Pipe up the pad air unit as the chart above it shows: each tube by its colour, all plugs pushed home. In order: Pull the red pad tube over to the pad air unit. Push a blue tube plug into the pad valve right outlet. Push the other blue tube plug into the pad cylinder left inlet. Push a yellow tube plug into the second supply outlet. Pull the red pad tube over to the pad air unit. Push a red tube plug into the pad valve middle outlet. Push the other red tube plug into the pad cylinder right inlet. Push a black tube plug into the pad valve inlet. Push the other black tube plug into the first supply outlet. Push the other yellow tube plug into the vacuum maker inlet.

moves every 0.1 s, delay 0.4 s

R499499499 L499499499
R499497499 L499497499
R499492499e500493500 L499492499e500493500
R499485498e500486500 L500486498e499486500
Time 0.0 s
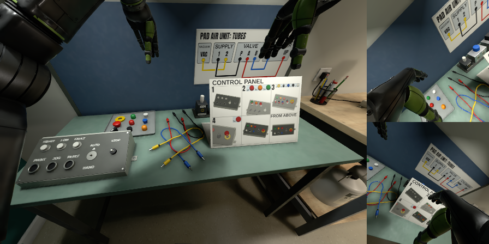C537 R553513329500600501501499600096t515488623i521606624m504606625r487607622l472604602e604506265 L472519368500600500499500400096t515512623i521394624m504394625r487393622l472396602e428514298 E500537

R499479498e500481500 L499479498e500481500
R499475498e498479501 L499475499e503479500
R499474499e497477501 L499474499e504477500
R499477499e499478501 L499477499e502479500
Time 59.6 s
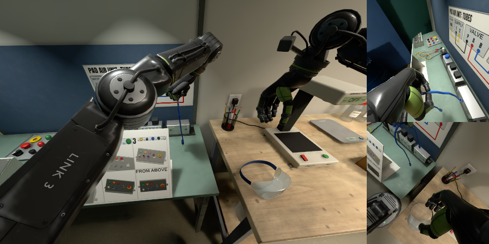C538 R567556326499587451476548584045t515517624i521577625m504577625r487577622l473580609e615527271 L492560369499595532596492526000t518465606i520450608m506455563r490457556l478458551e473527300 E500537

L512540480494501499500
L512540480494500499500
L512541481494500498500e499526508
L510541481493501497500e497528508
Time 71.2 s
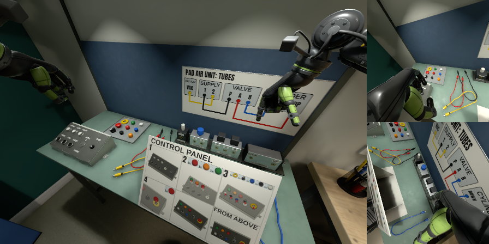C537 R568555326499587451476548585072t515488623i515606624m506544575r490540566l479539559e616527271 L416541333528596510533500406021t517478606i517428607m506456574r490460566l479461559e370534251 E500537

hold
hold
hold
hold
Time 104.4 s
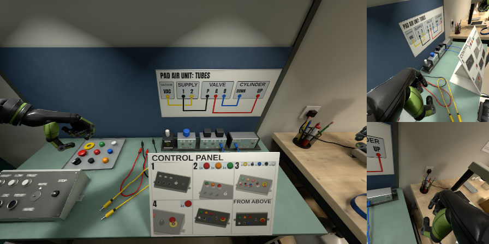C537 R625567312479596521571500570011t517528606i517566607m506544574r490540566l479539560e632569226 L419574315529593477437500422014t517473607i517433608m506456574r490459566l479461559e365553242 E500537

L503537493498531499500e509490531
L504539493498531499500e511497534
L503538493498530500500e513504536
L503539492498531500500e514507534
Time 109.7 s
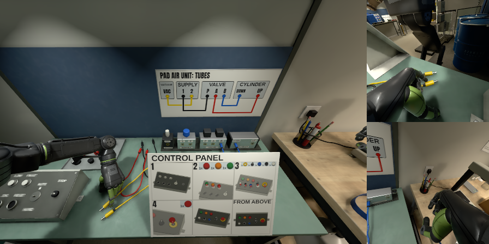C537 R625567312479596521571501570011t517528606i517566607m506544574r490540566l479539560e631568225 L417642306470588463422500563051t517499624i515408625m506456575r490460566l479461559e385562287 E500537

hold
hold
L499497498t500495498i500508492
L498496498500499499500t501490491i501513483
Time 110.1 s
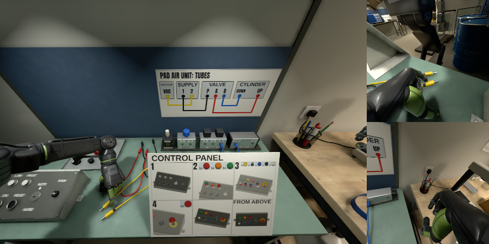C537 R625567312479596521571501570011t517528606i517566607m506544574r490540566l479539560e631568225 L417642306470588463422500563051t515499624i515408625m506456575r490460566l479461559e385562287 E500537

L498498499t501487483i501511484
L498501499t500491485i501509490
L498503499t500491490i501510497
L498504499t501490496i501507499
L498504498t501492499i501505500
L498503498t500498500i500503500
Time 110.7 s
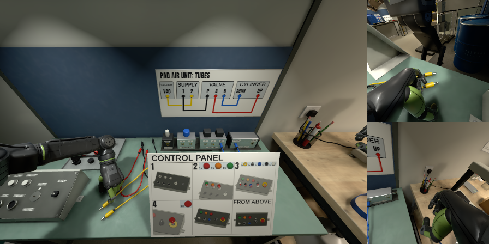C537 R625567312479596521571501570011t517528606i517566607m506544574r490540566l479539560e631568225 L417641305471588462422500562034t517488616i516422610m506456575r490460566l479461559e385561286 E500537

L498503498
L497505498t500501500
L497505498
L497505498t500498499i500501501m500500499r500499499l500500499
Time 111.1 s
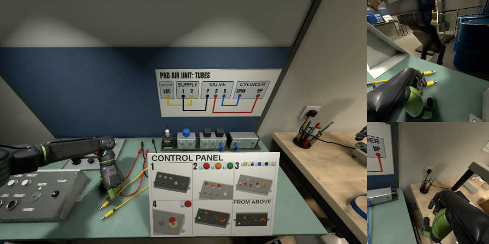C537 R625567312479596521571501570011t517528606i517566607m506544574r490540566l479539560e631568225 L416643305471588462422500562018t517477606i517430607m506456575r490460566l479461559e385562286 E500537

Lt500495498i500503500m500500497r500500497l500500497
Lt501492498i501505500
Lm500500497r500500497l501499497
Lt500501502i498493504m500500502r500500502l500500502
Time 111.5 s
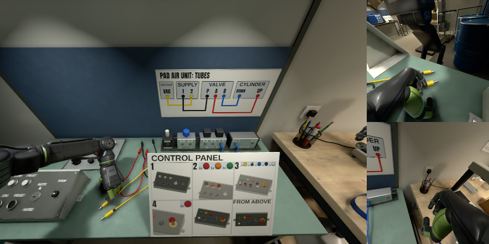C537 R625567312479596521571501570011t517528606i517566607m506544574r490540566l479539560e631569225 L416644305471588462422501562017t517477606i518435606m506456575r490460566l479461559e385563286 E500537

Lt500504502i498490505r500500502l500500502
Li497488505
Li498490505m500500501r500500501l500500502
Li498491505
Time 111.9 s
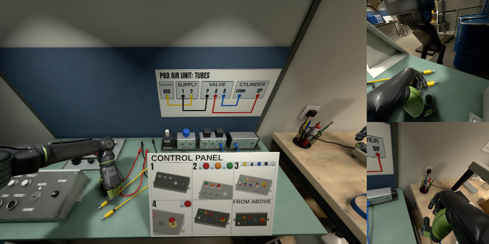C537 R625567312479596521571501570011t517528606i517566607m506544574r490540566l479539560e631568225 L415644305471588462422501562007t518470605i519440604m506456571r490460563l479461556e385563286 E500537

Li498492505
Li497492505
hold
L499507497
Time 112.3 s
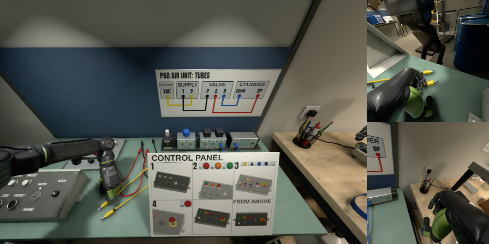C537 R625567312479596521571501570011t517528606i517566607m506544574r490540566l479539560e631568226 L415644305471588462422501562014t517474606i518434606m506456574r490460565l479461559e385563286 E500537

L499510498
L499499499500500500500i497492505
L499499499501500501500
Li498495503
Li499499501
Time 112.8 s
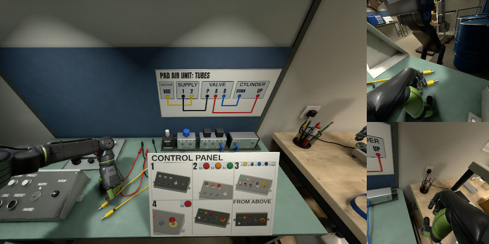C537 R625567312479596521571501570011t517528606i517566607m506544574r490540566l479539560e631568225 L415644305472588462422502562014t518474606i517433606m506457574r490460566l478461560e385563286 E500537

L499499498i500502500
Li500504498
Li501506497
Li501505497
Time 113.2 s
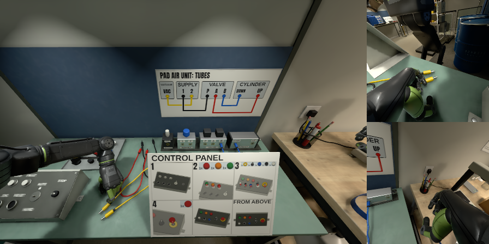C537 R625567312479596520571501570011t517528606i517566607m506544574r490540566l479539560e631568225 L416644305471588462422501562018t518474607i516426611m506457574r490460566l478461560e385563286 E500537

hold
L500496499500500501500
L501493498
L504491497500501500500
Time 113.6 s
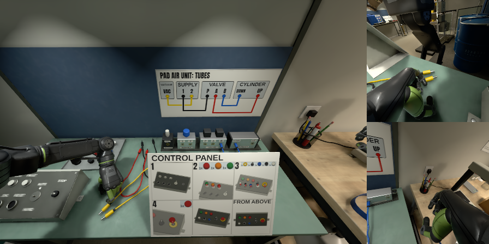C537 R625567312479596521571501570011t517528606i517566607m506544574r490540566l479539560e631568225 L415644305471588462422501562016t518474607i516429610m506457574r490460566l478461560e384563286 E500537

L508491496500502500500
L514494494501503500500
L518499493501504501500
L516501494500504501500
